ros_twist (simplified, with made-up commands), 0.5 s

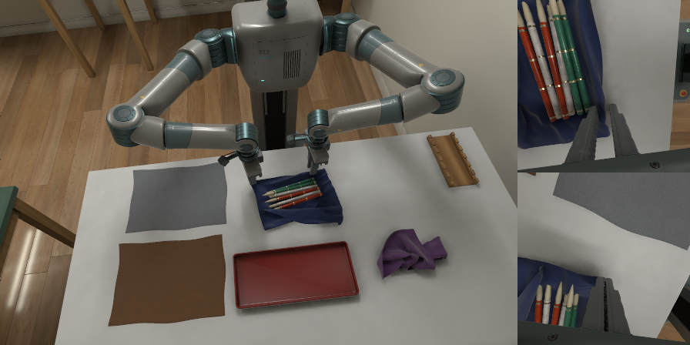R 477 -152 910, 0 0 -100, -98 -21 0, 2. L 452 73 898, 0 0 -100, -99 -12 0, 20. Base. Camera 1057 -133 1934, -51 1 -86, 11 99 -6

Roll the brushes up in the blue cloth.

right_twist: {linear: {x: 0.000, y: 0.001, z: 0.000}, angular: {x: 0.00, y: 0.00, z: 0.00}}
right_gripper: {position: 0.000}
left_twist: {linear: {x: -0.004, y: 0.050, z: -0.013}, angular: {x: -0.01, y: 0.00, z: 0.12}}
left_gripper: {position: 0.020}
cmd_vel: {linear: {x: 0.000, y: 0.000}, angular: {z: 0.000}}
